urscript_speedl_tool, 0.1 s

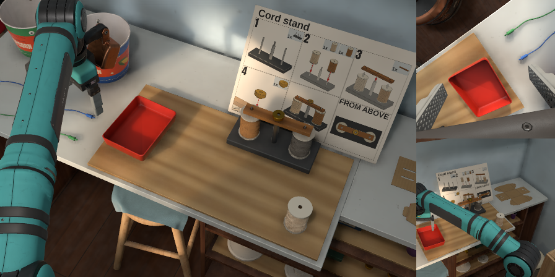R -284 908 809, 0 100 0, -70 0 72, 110. Camera 1123, 1 80 60, 100 -1 0

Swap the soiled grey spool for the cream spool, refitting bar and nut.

speedl(in_tool([-0.080, -0.077, -0.004, 0.01, 0.02, 0.70]), a=5)
rq_move(93)
